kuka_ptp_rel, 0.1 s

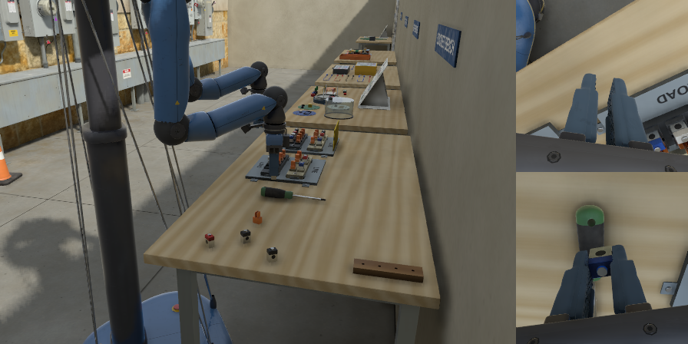R joints -8 -11 116 0 -106 29, 362 -179 85, 0 -1 -100, 37 93 -1, 21. L joints 16 13 91 0 -104 -91, 500 339 97, 0 1 -100, 97 26 0, 14. Torso joints 818. Base. Camera -138 -1402 564, 32 88 -34, 94 -34 0

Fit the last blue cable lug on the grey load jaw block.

R: PTP_REL {A1 -3.58, A2 1.93, A3 -1.72, A4 0.11, A5 -0.36, A6 5.12}
R: GRIP(0.0)
